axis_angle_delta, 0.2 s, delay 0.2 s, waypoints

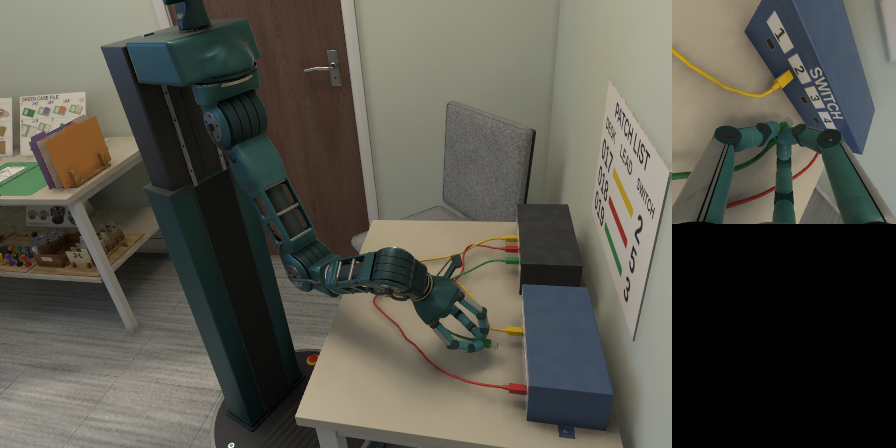R 589 35 56, 67 22 -71, 60 -71 36, 3, tips 0 -14 151, 1 0 144, -12 7 151. Base. Camera 868 -619 744, -58 64 -50, 79 60 -14

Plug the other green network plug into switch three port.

position: 3.1 1.0 -0.7; rotation: 0.00 0.00 1.00 4.0; gripper: 0.0; thumb: -0.1 1.4 -0.8; index: -0.1 0.0 0.0; middle: 1.7 -1.4 -1.2
